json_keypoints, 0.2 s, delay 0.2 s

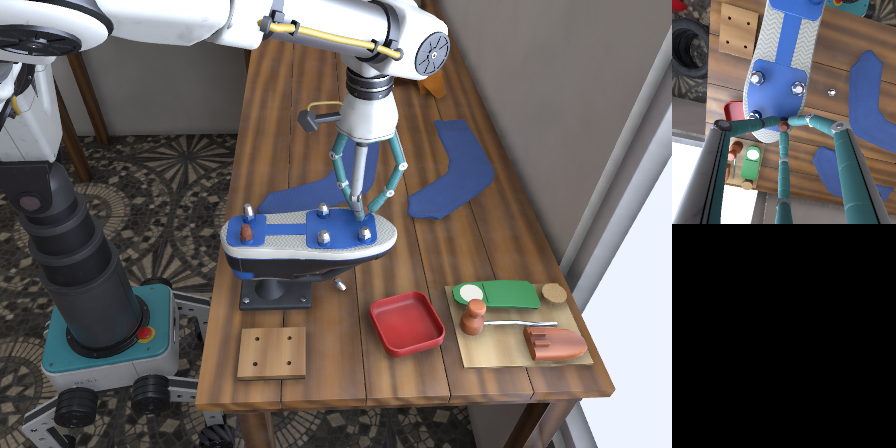R 552 -289 171, 0 0 -100, 43 90 0, 17, tips 0 -15 199, 12 7 199, -13 8 199. Base. Camera 386 -862 710, 16 70 -70, 98 -20 1
{"arm": {"points": [552.3, -289.6, 290.8, 544.4, -306.0, 170.8, 560.2, -272.9, 170.8], "thumb": [0.0, -14.6, 199.2], "index": [12.3, 7.0, 199.3], "middle": [-13.4, 8.0, 199.2]}, "base": [0.0, 0.0, 0.000]}

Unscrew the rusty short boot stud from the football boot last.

{"arm": {"points": [552.6, -289.4, 290.9, 556.4, -298.1, 170.9, 548.0, -280.0, 171.0], "thumb": [0.0, 0.9, 193.3], "index": [-7.7, -4.6, 190.8], "middle": [6.6, -3.2, 190.9]}}
